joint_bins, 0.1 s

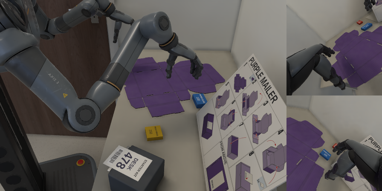R joints 24 28 -23 112 14 -92 41, 595 -188 939, -1 0 -100, 99 -12 -1, 76, tips 17 0 124, 28 92 125, 6 93 125, -17 92 121. L joints 7 39 -23 138 18 -85 37, 488 168 949, 8 -2 -100, -98 17 -9, 96, tips 17 13 122, 29 -106 123, 6 -107 125, -18 -107 121. Torso joints 649. Base. Camera 236 -865 1394, 24 77 -59, 95 -31 -2

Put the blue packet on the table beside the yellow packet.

134 125 125 110 124 137 131 179 128 135 129 128 124 129 128 125 128 128 128 128 129 128 128 128 128 127 128 255 128 128 128 128 128 128 128 128 128 128 128 128 128 128 128 128
